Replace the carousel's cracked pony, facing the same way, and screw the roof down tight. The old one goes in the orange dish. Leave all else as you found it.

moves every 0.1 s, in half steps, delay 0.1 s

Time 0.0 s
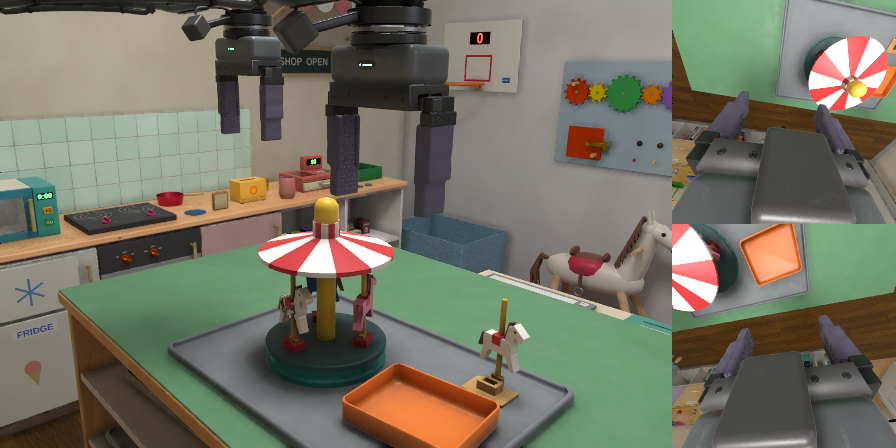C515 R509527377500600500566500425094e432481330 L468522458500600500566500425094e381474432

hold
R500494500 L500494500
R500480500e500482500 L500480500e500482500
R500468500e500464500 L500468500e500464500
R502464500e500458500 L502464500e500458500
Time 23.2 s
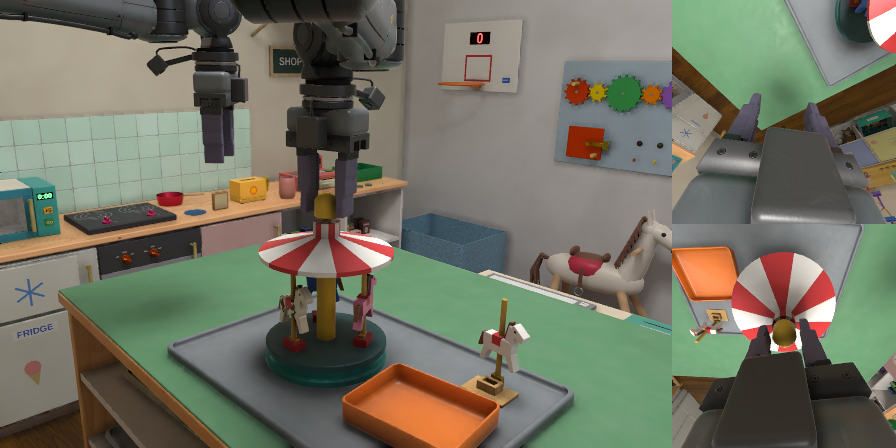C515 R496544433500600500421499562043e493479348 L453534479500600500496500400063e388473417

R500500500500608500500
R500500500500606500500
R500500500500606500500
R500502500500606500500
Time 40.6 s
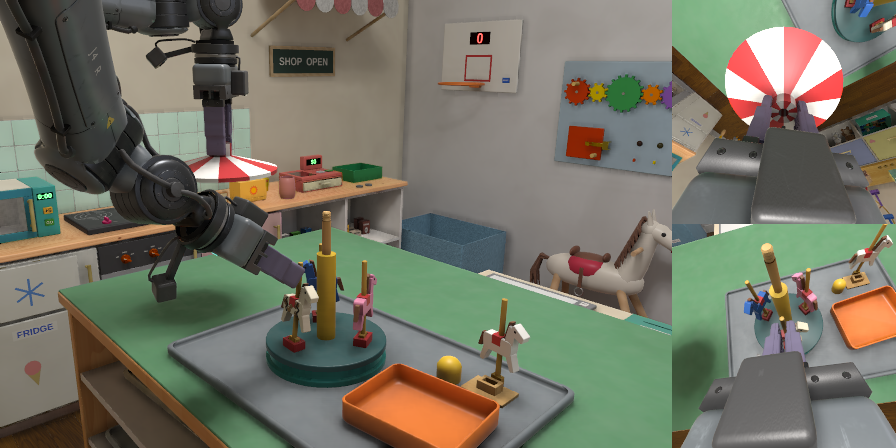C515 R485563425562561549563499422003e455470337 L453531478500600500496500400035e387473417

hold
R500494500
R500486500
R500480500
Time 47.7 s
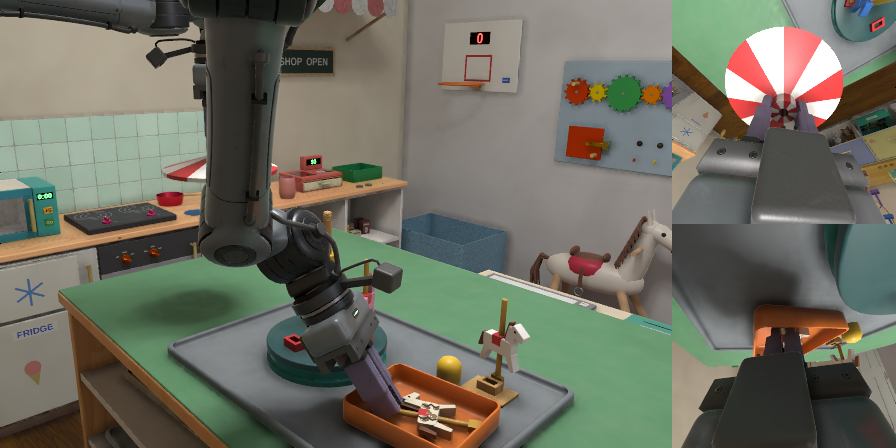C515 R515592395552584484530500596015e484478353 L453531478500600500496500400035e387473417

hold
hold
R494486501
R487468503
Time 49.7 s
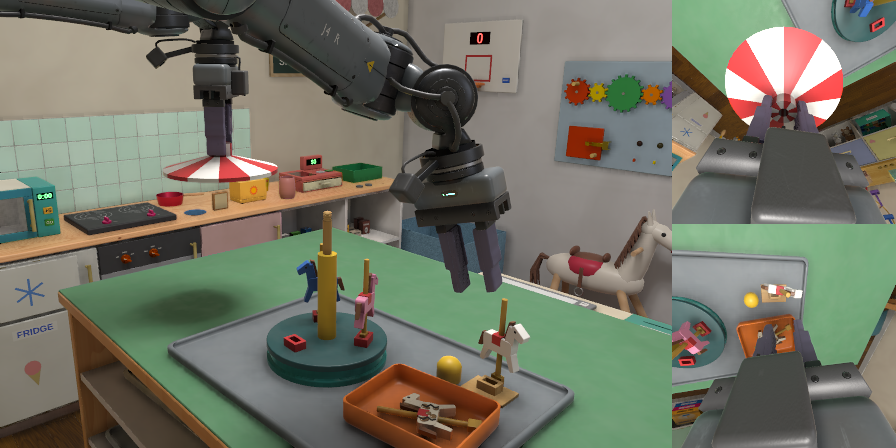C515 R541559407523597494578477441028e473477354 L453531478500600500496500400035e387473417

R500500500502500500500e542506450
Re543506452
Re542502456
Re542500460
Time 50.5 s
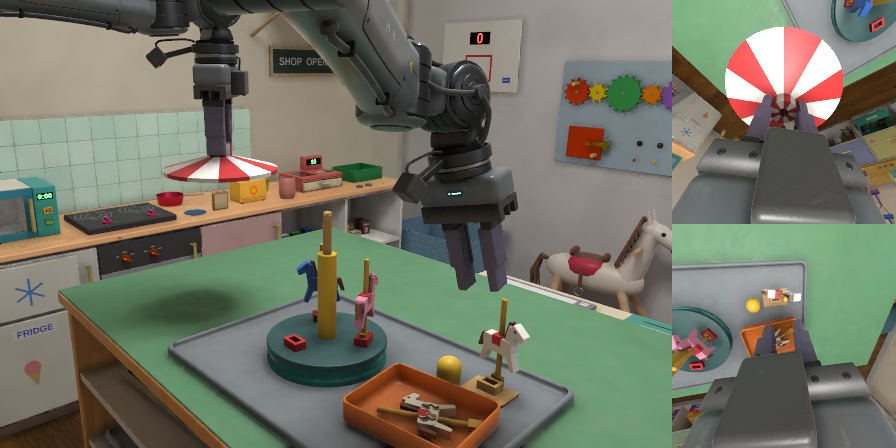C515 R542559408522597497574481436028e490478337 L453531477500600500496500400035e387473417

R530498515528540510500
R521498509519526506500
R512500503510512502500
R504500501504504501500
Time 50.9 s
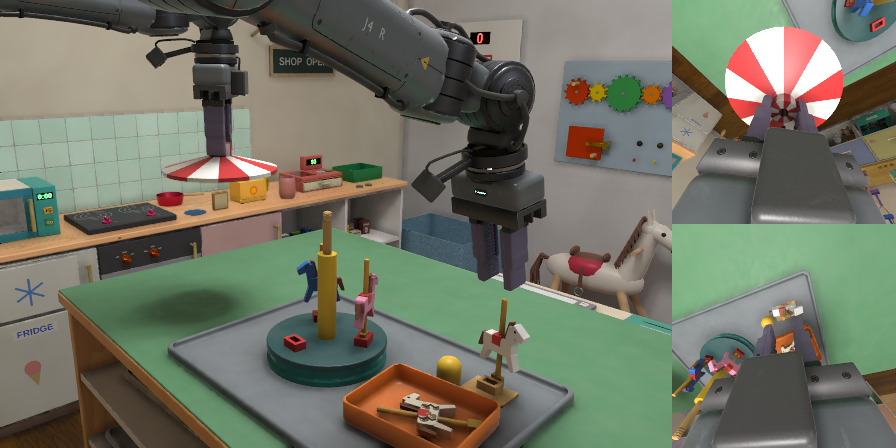C515 R548559411516598510556500417028e477478347 L453531478500600500496500400035e387473417

hold
hold
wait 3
R502512502
R503526505500498500495
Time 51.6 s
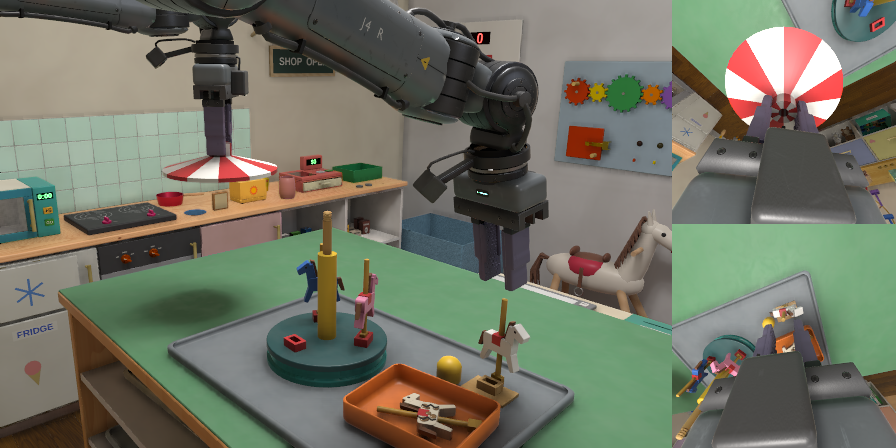C515 R548559411516598511555500417028e476478348 L453531478500600500496500400035e387473417

R505534505
R505536503500498502492
R505532505
R503526505
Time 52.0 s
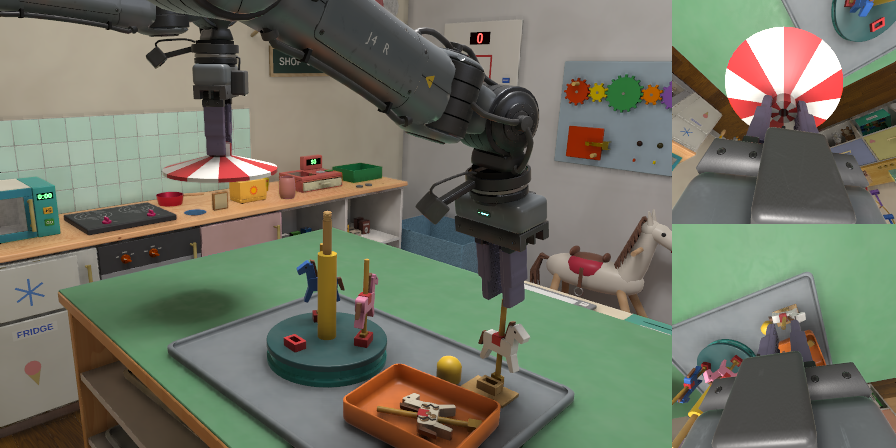C515 R549566412515598511556501417020e478478351 L453531478500600500496500400035e387473417

R502516502
hold
hold
R498500500500500500480
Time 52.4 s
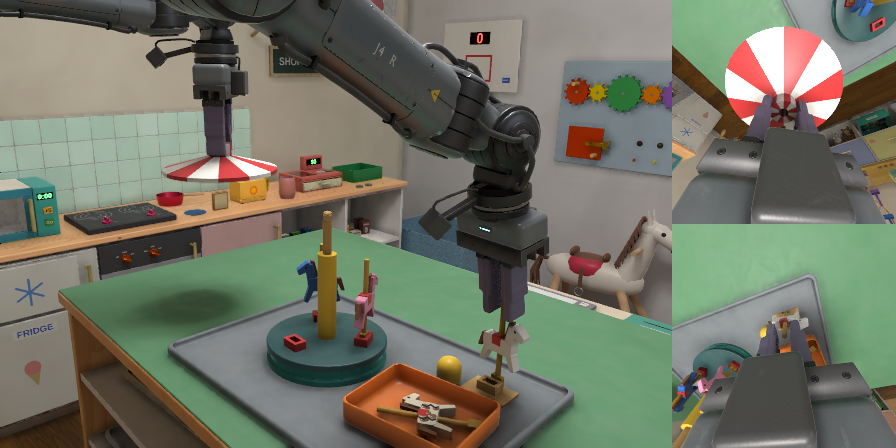C515 R550569413515598511556501417020e479478353 L453531478500600500496500400035e387473417

R498500500
hold
hold
hold
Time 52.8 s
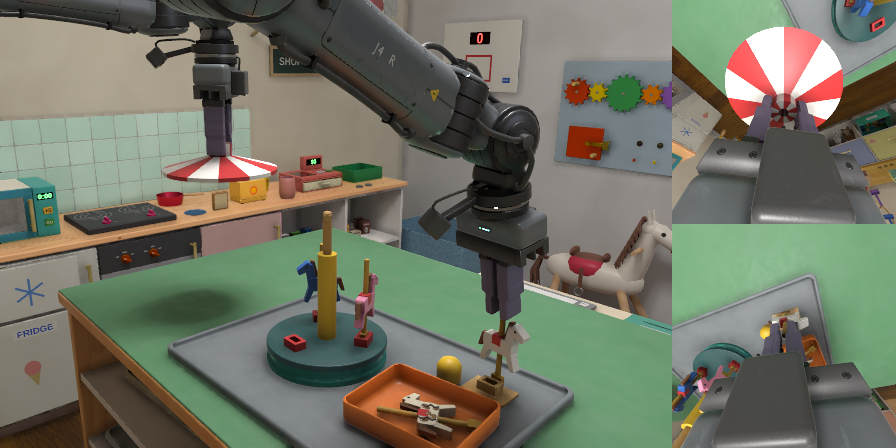C515 R550569412515598511556501417006e479478353 L453531478500600500496500400035e387473417

hold
R500498500
R500488500
R500476500
R502462500
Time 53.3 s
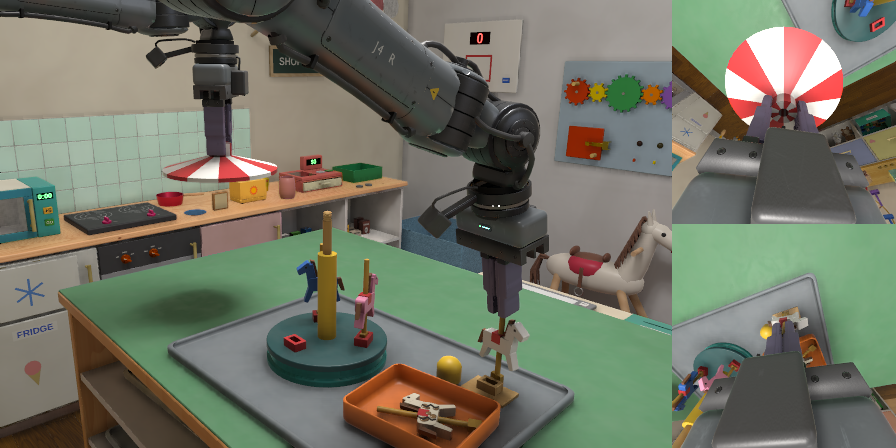C515 R550568412515598511556501417005e479478353 L453531478500600500496500400035e387473417

R502452500
R500456500
R498466500
R500480500
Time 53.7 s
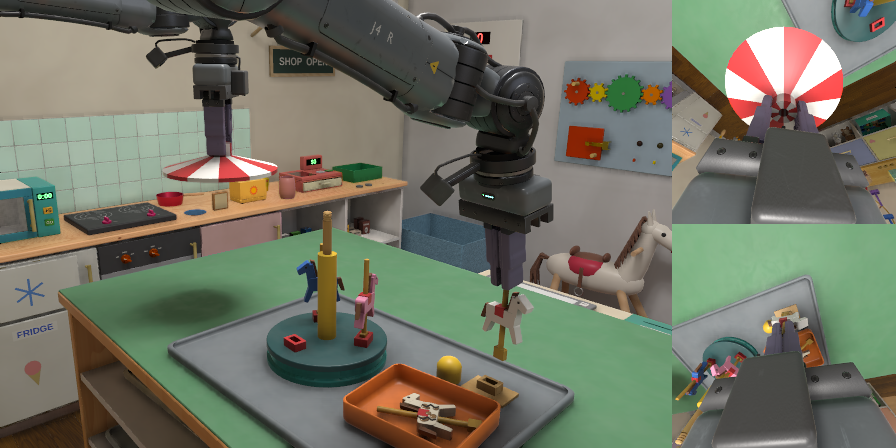C515 R550559412515598511556501417005e478478349 L453531478500600500496500400035e387473417

hold
hold
hold
R486500499
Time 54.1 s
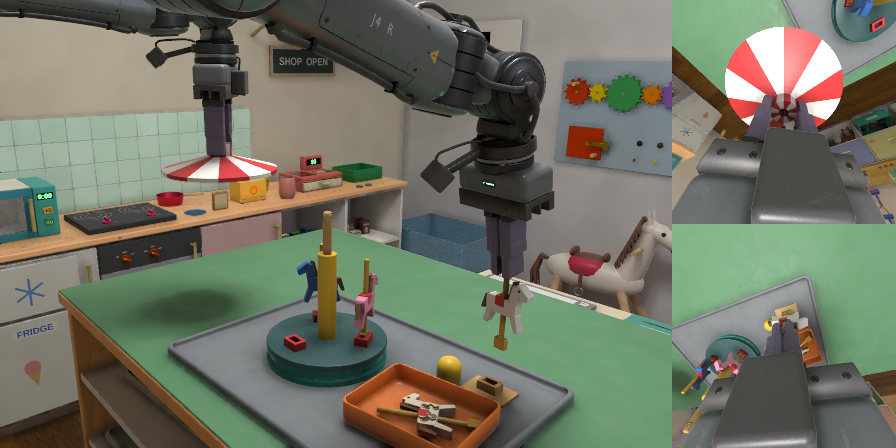C515 R550557412515598511556501417005e478478348 L453531478500600500496500400035e387473417

R466500495
R439500489498498500500
R421500485500496498500
R407502484500496500500
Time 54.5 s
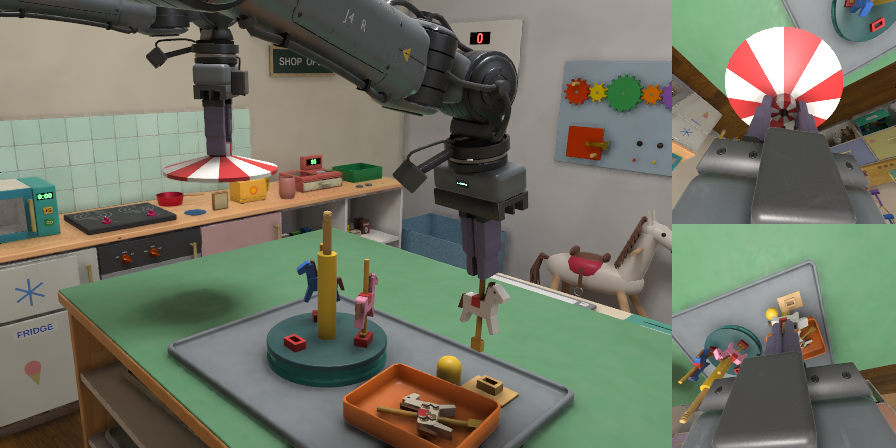C515 R540556411515598511557500418005e474477344 L453531478500600500496500400035e387473417

R400500482500496500500
R399500484500496500500
R399502484500496500500e459478462
R399502492500494500500
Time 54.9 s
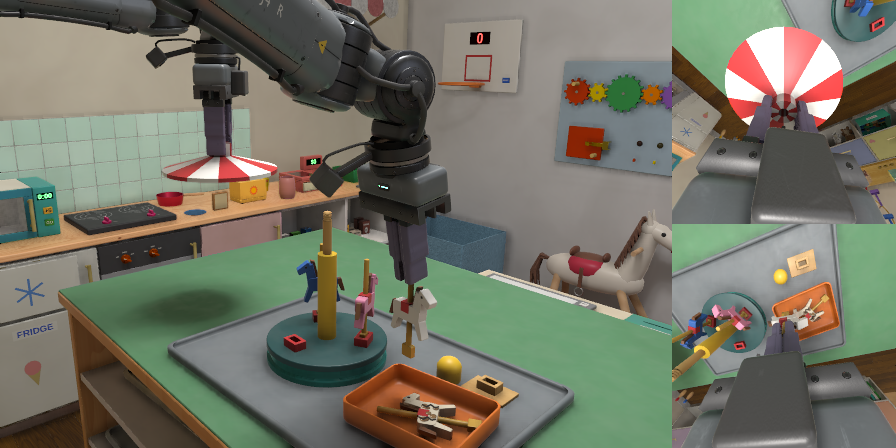C515 R518557407515598511560500420005e464473333 L453531477500600500496500400035e387473417

R399502504
R406504527500498500500
R417504551500498502500
R434504567
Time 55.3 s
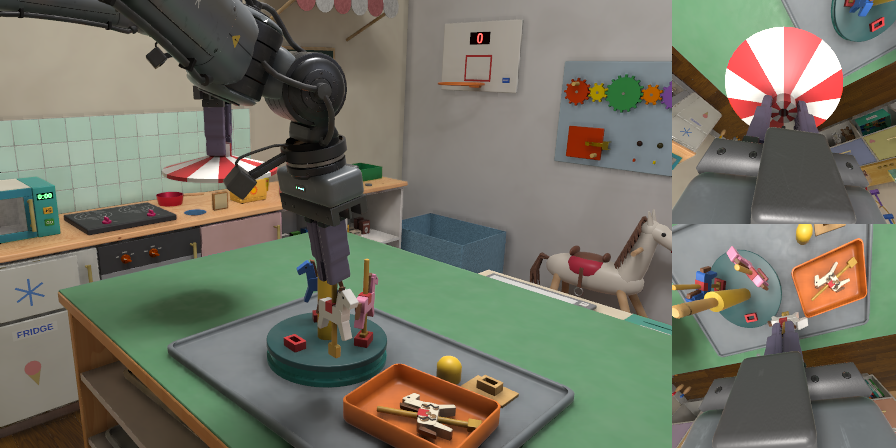C515 R496557410515598512562500422005e458470329 L453531477500600500496500400035e387473417

R450504571e508514557
R465504556e520514541
R480502537e514510528
R490500516500500500500e505504515
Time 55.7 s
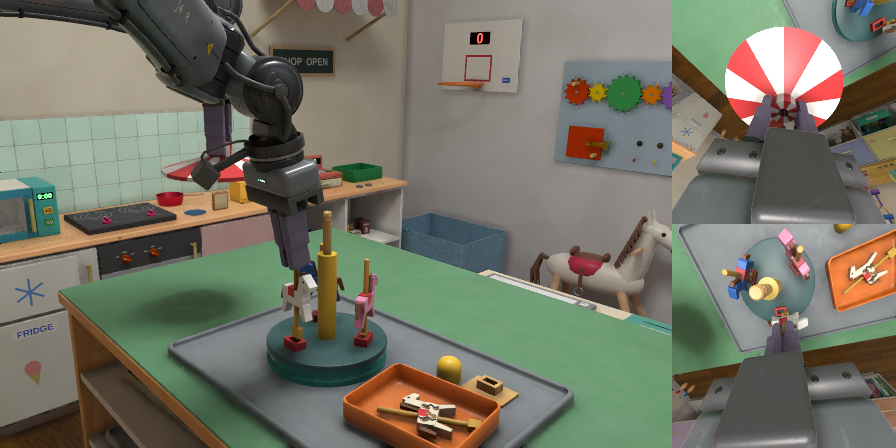C515 R486558423514598512562500422005e459472340 L453531478500600500496500400035e387473417

R495500505
hold
R500500500
hold
hold
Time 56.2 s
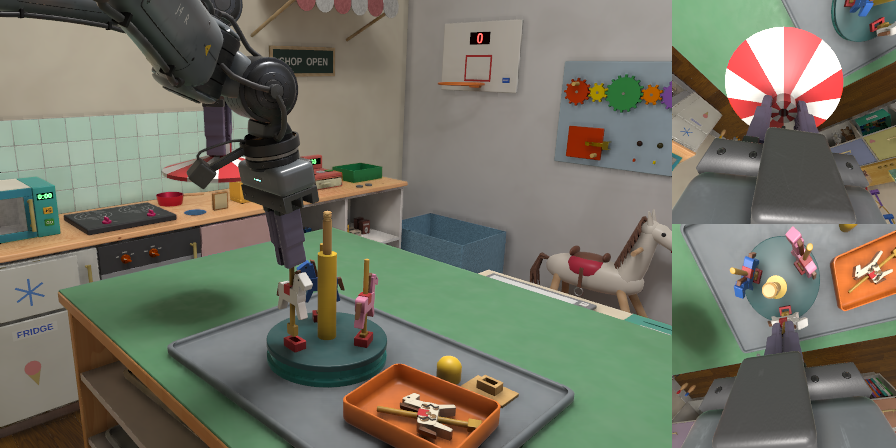C515 R485558425514598512562500422005e459473342 L453531478500600500496500400035e387473417

hold
R502506502
R503512505
R503514503
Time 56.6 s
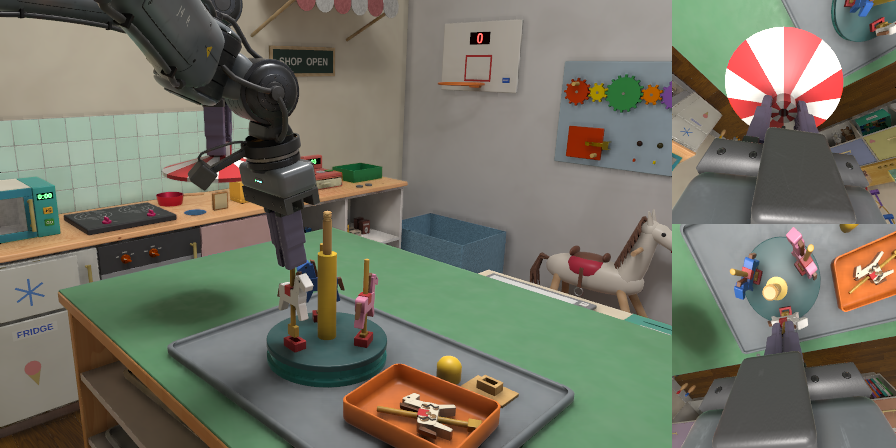C515 R485559425514598512562500422005e459473342 L453531478500600500496500400035e387473417

R502514500
R500516500
R498518500e510504500
Re513504497
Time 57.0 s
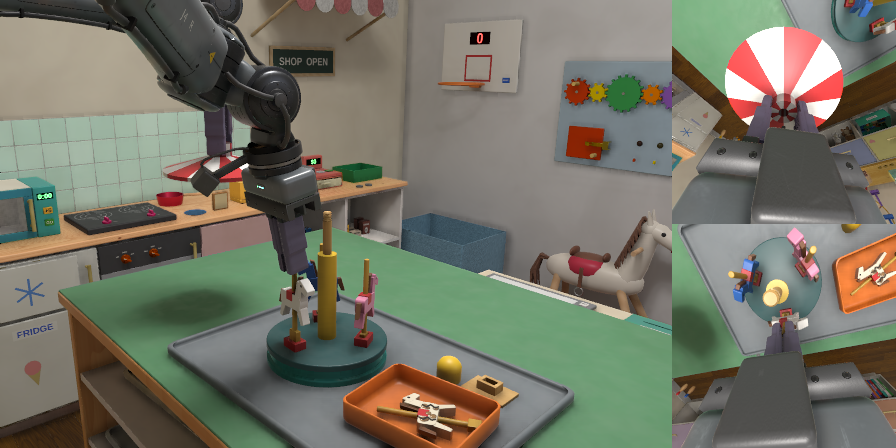C515 R486561426515598511562500421005e459473344 L453531477500600500496500400035e387473417

R499520496500500502500
hold
hold
R497510495
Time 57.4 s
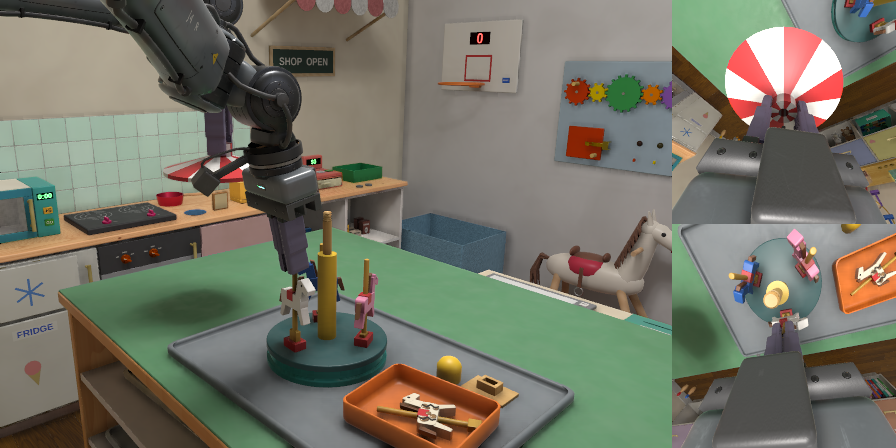C515 R486561426515598511562500421005e461473343 L453531478500600500496500400035e387473417

R497500495
R498484500
R498478502
R500486500
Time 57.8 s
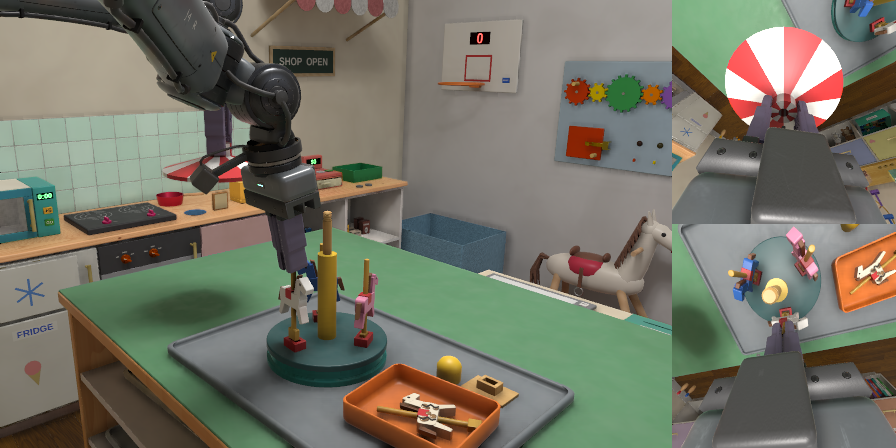C515 R485559425514598511562500421005e461473342 L453531478500600500496500400035e387473417

hold
hold
hold
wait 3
R502506500
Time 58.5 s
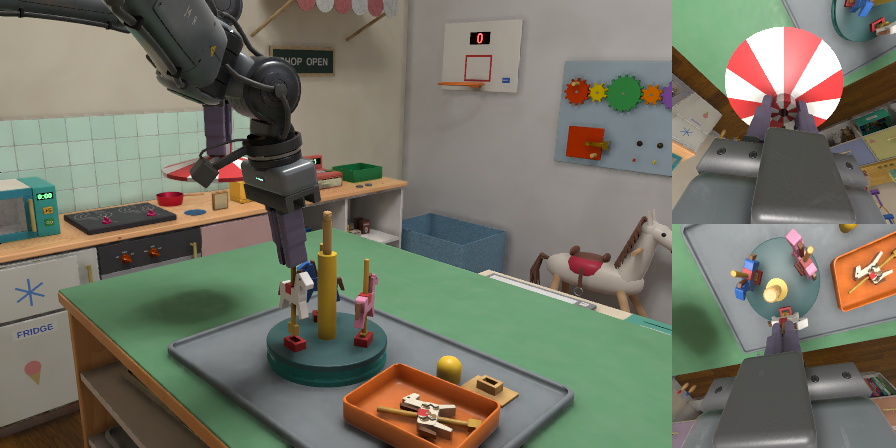C515 R485558425514598511562500421005e461473342 L453531478500600500496500400035e387473417

R502510500502498500500
hold
hold
hold
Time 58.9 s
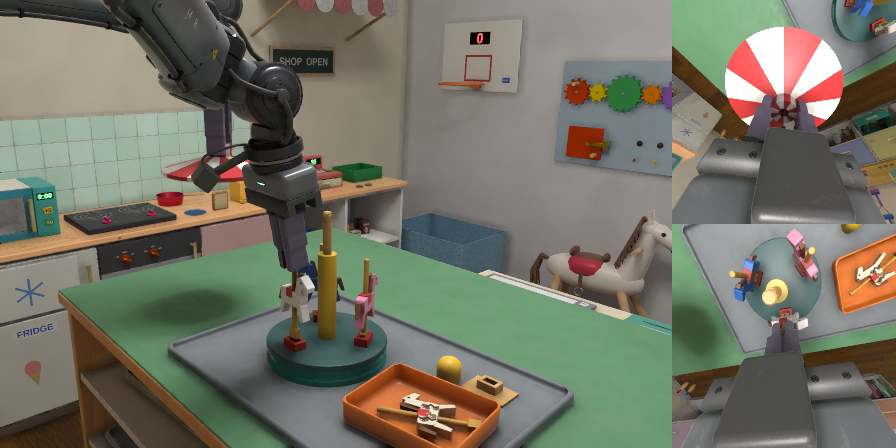C515 R486559425514598512563501422005e461473342 L453531478500600500496500400035e387473417

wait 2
R500502500
R502504498
R502506500
R500508500
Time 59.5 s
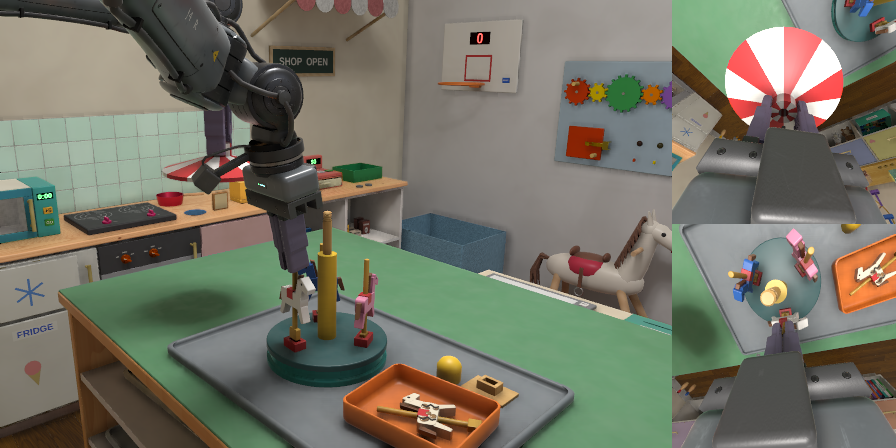C515 R486560425514598512562501422005e461473342 L453531478500600500496500400035e387473417

R498510500
R500512500
R500512500
R500510500
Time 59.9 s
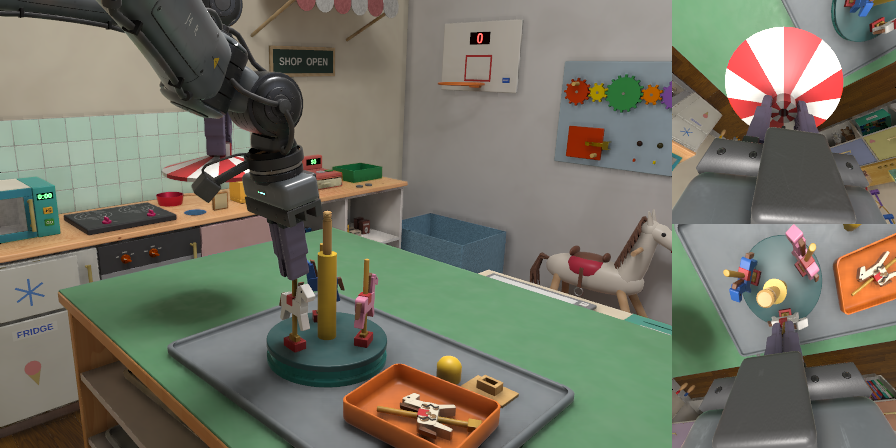C515 R486562425514598512563501422005e461473342 L453531478500600500496500400035e387473417

R500506500
hold
hold
R500504500500500500515
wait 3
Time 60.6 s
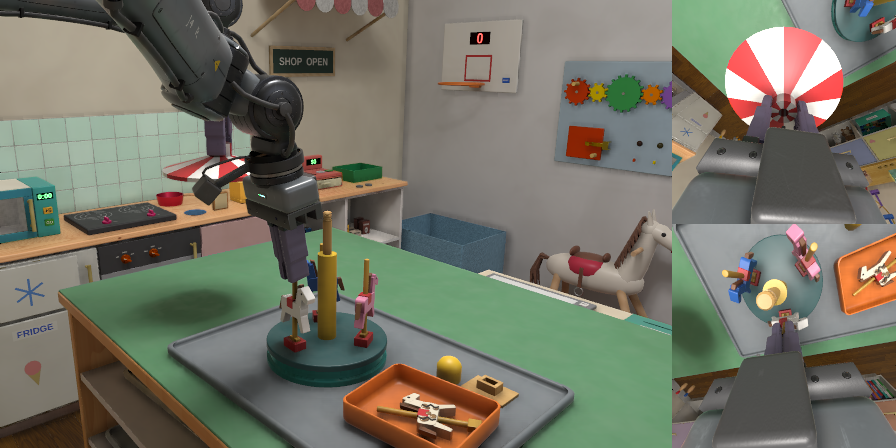C515 R486563425514598512562501422005e461473343 L453531478500600500496500400035e387473417

hold
hold
R497492497
R490480492497500503500
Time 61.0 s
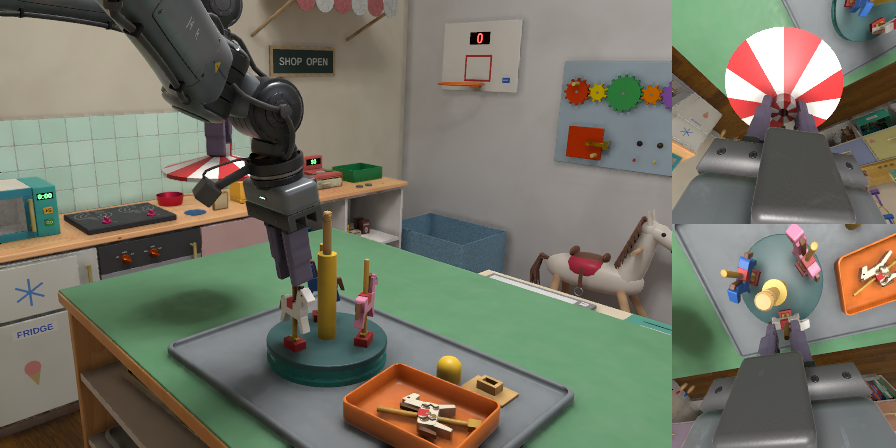C515 R486563425514598512562501422020e461473343 L453531478500600500496500400035e387473417

R485466486495500505500
R483452484494500507500
R503456478492500508504
R543472473492498507500
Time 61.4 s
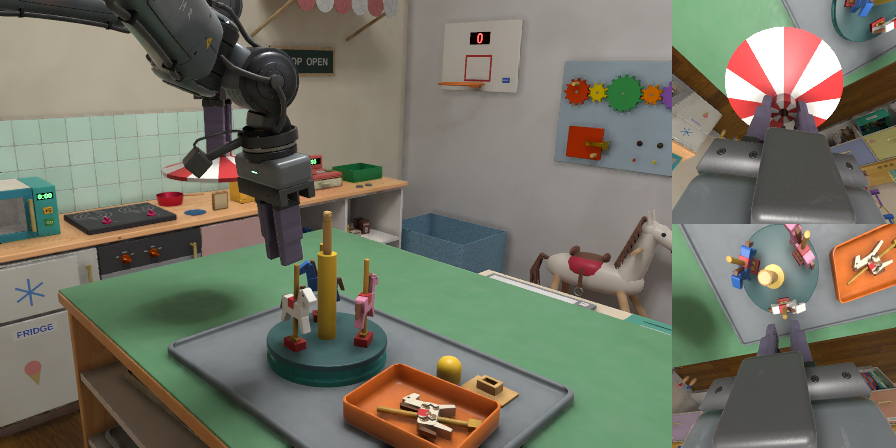C515 R483555422509599509563501422020e461473340 L453531478500600500496500400035e387473417

R578482472495496505509 L508500493
R593486469495496505500 L516500483
R597490468495496505504 L532500468
R597490470495494505500 L548500451
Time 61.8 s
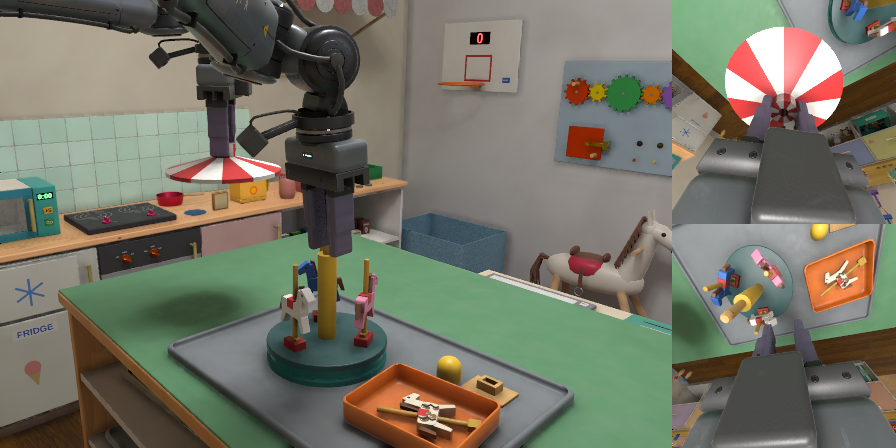C515 R500551415505600504565500424033e469475337 L456531475500600500496500400035e386473418

R596496472495494505506 L561502438
R597508476495494505500 L566502431
R592528489495484505507 L569502427
R579552505498468502500 L570502425
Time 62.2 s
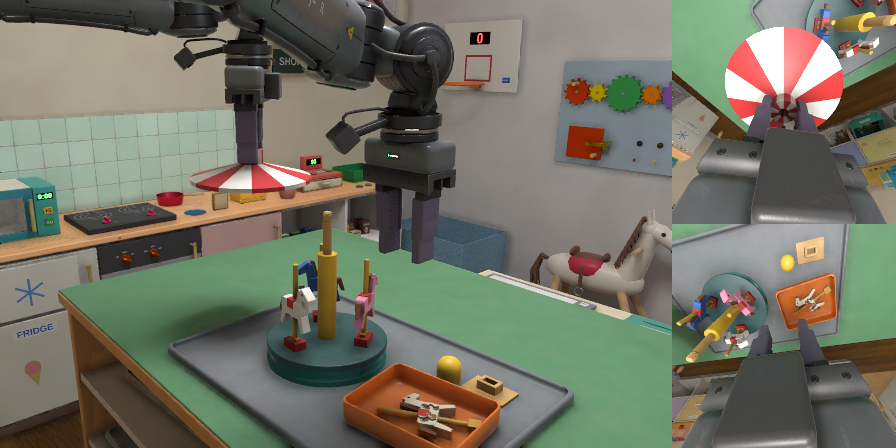C515 R521551410501600500569500427046e475477338 L469532461499600501496500400035e384475428

R559572519500458500506 L569500427
R539586529500456500500 L569500427
R528588533500462498504 L569502429
R519586527502470498500 L564502432
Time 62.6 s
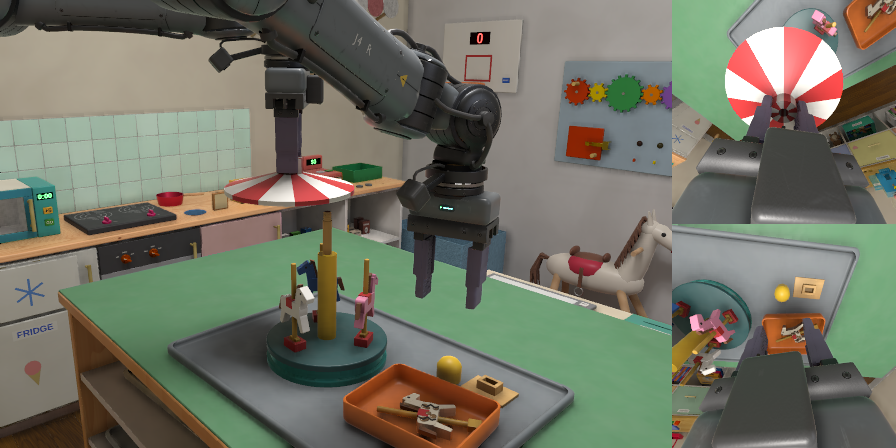C515 R533568414499600499588500452056e478478352 L485532445499600501496500400035e393477436

R511574517502480500500 L553500444
R504552509 L537500461
R502530502500498498500 L521500478
R498512500
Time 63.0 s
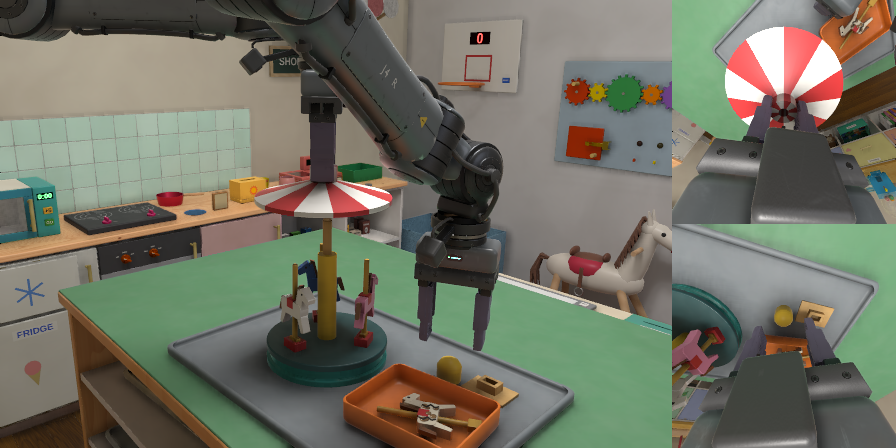C515 R536582418499600500593501463056e486478361 L495533434500600500496500400035e404479438

L500498498
hold
hold
hold
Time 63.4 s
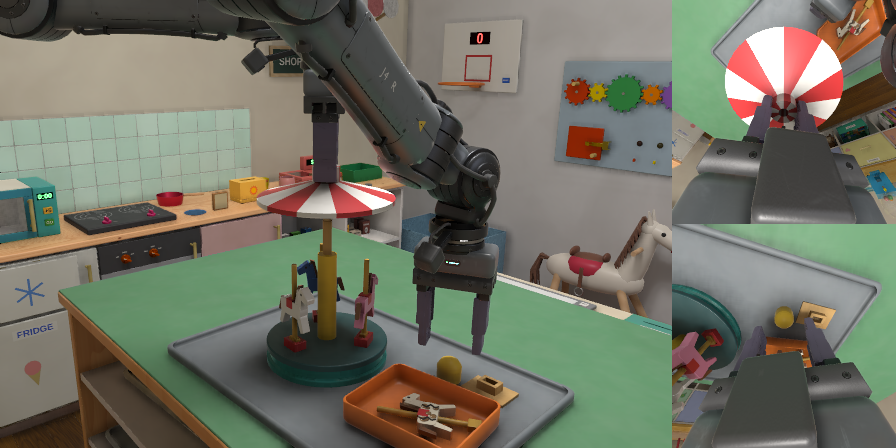C515 R535583417500600500593500463056e486478361 L495533433500600500496500400035e405479438

hold
hold
hold
hold
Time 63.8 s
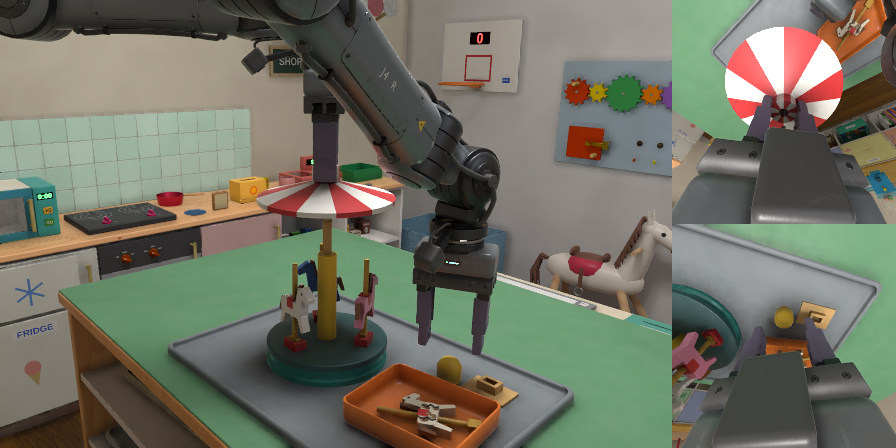C515 R535583417500600500593500463056e486478361 L495533433500600500496500400035e405479438

hold
hold
hold
hold
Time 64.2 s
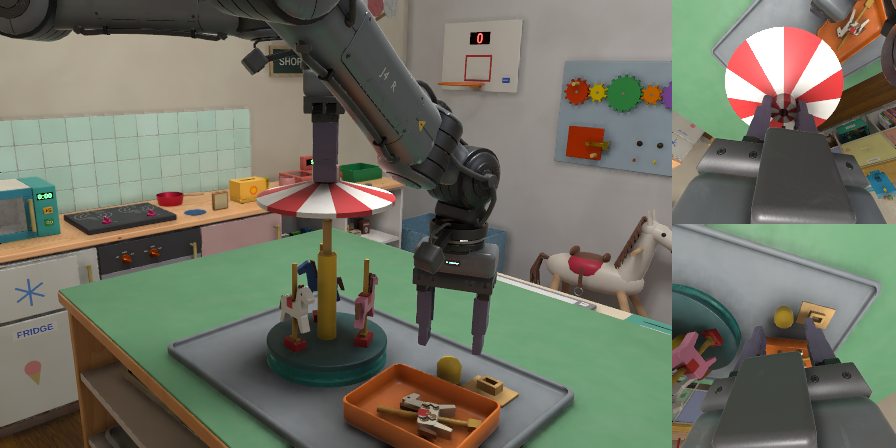C515 R535583417500600500593500463056e486478361 L495533433500600500496500400035e405479438

hold
hold
hold
hold
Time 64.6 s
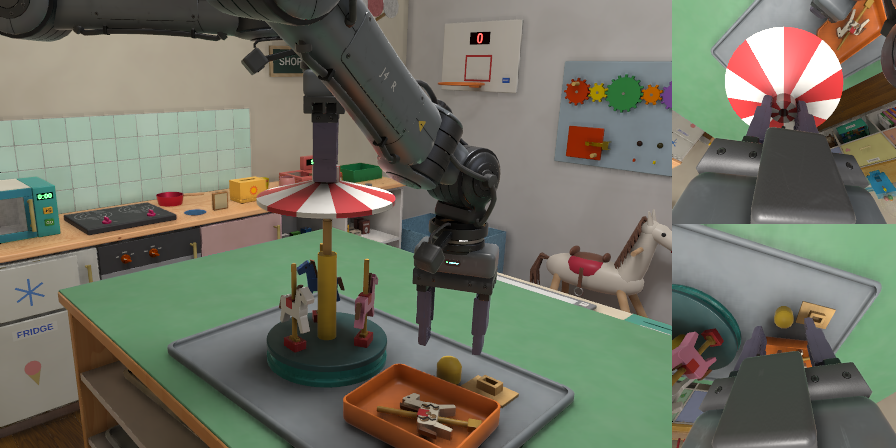C515 R535583417500600500593500463056e486478361 L495533433500600500496500400035e405479438

R500512500500500500490 L500512500
R500524500500500500488 L500526500
R500534502 L500532500
R500538502 L500532500
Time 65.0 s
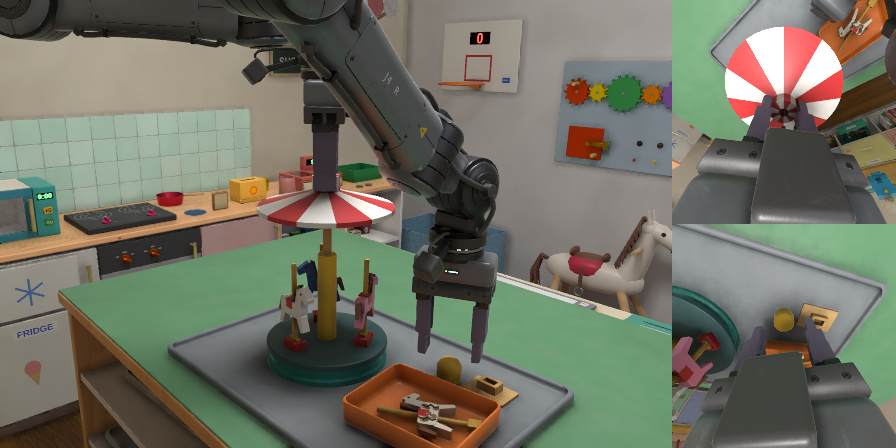C515 R535587417500600500593500463054e488477363 L495536433500600500496500400035e405479439

R500534502500500500497 L500532502
R500526500 L500528500
R500514500 L498516502
R500504500
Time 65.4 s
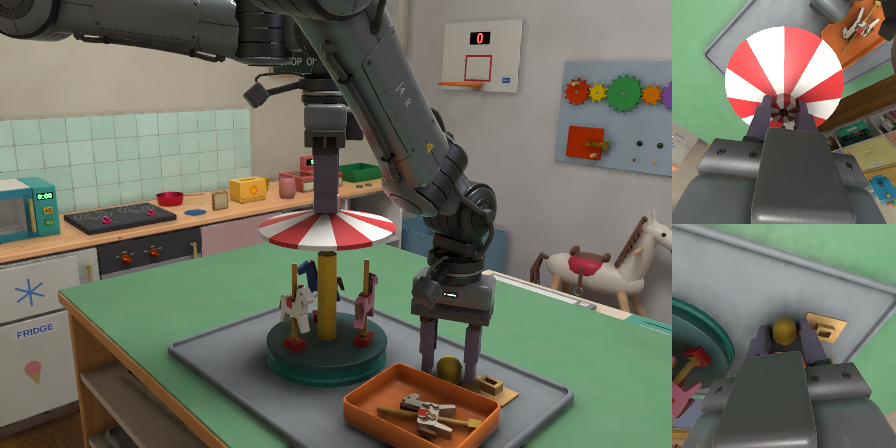C515 R535594418500600500593500463044e493477368 L496543433500600500496500400035e406479439

hold
hold
R500500500500500500473
hold
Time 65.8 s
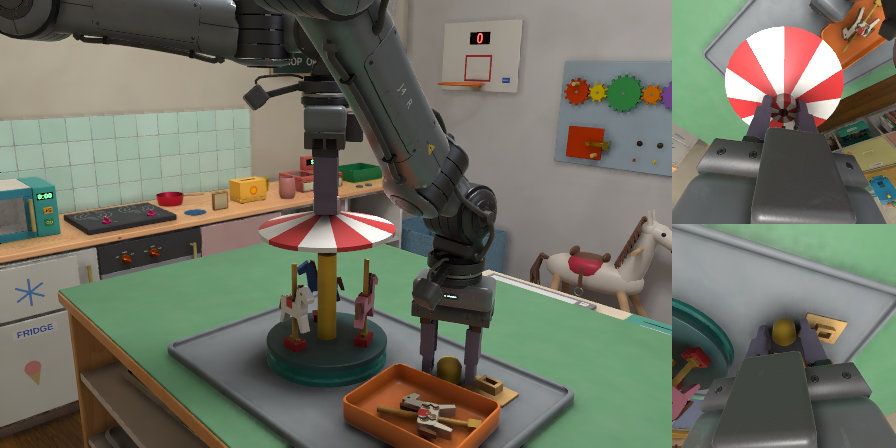C515 R535594418500600500593500463044e493476368 L496543433500600500496500400035e406479439

hold
hold
hold
hold
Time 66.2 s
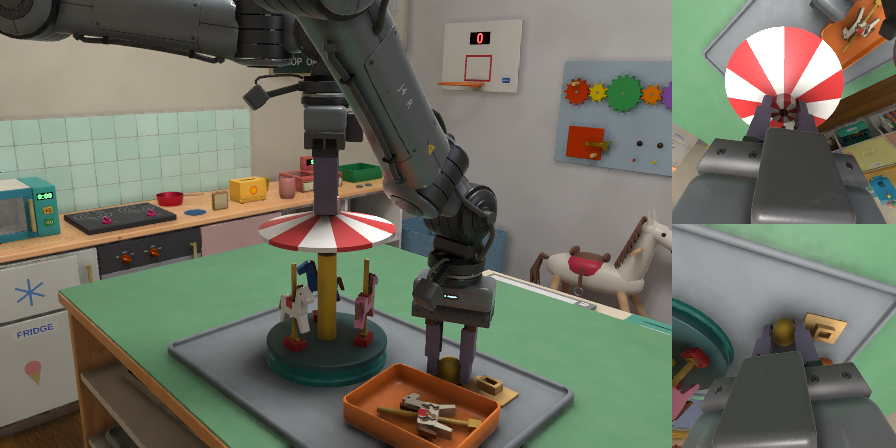C515 R535594417500600500593500463030e493476368 L496543433500600500496500400035e406479439

hold
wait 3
R498486502 L498510502
R498468500500496500500 L498518502
R498450500500482500500 L498524500
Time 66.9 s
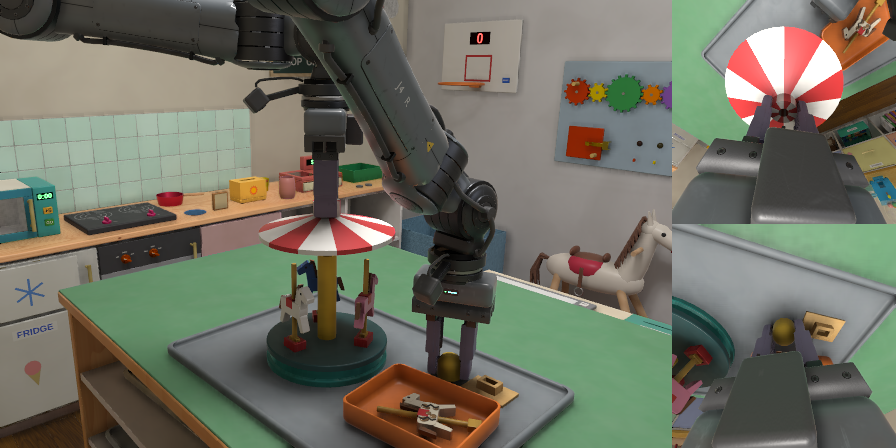C515 R535591418500600500593500463030e492477367 L496544433500600500496500400035e406479439

R500438500500466500500 L498526500
R500428502500442500500 L500524502
R500424500500422500500 L500520502
R500422500500414502500 L498512502
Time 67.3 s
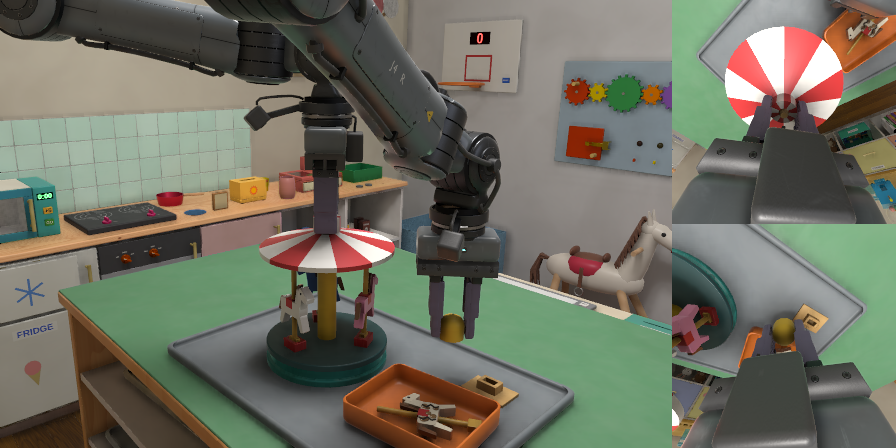C515 R535577418501600500600499497030e488478356 L496550433500600500496500400035e407479440

R500422500500412502500 L498504502500500500523
R500422502500410500500 L498504502
R498422500500412500500
R498426500500418502500
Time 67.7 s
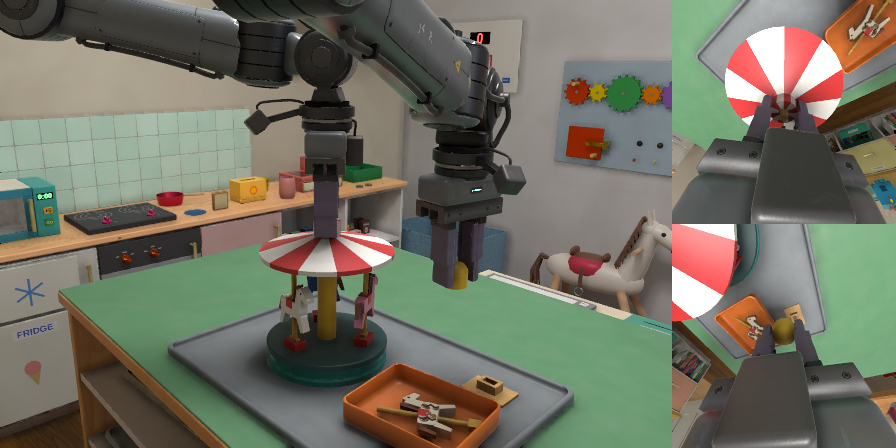C515 R535559418501600500580499560030e491479344 L496550433500600500496500400034e407479440

R500434500500424502500
R502450500500442500500
R502468500500464500500
R500484500500482502500 L500500498
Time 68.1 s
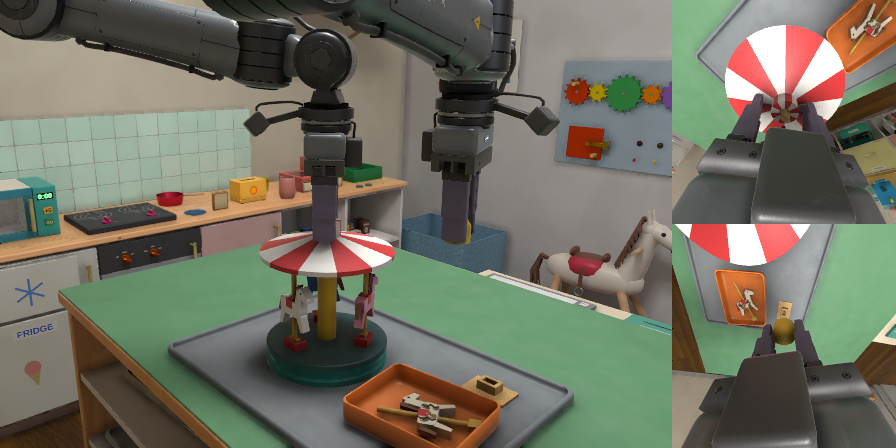C515 R535546417500600500541499591030e489478342 L495551433500600500496500400058e407479440

hold
hold
hold
R493496503500488500500 L500484500
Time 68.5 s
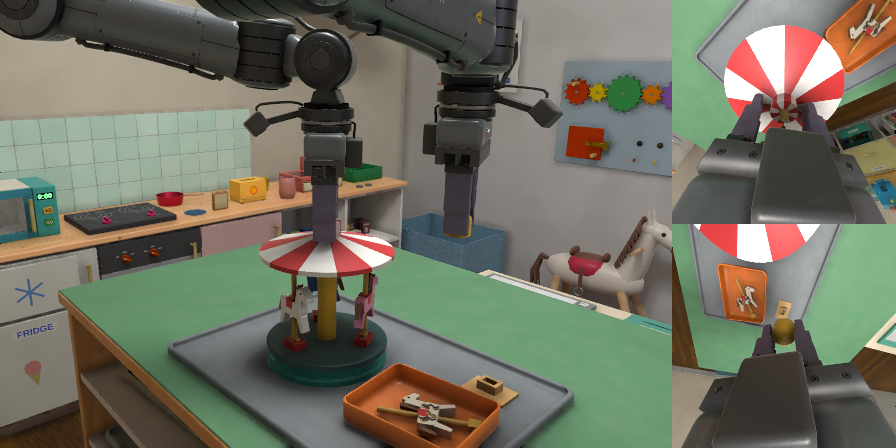C515 R535545417499600500537500593030e488479343 L495551433500600500496500400058e407479440

R487490505500474500500 L500464502
R477480509500456500500 L494444507
R468474514500438500500 L484432517
R453474518500426500500 L462452541
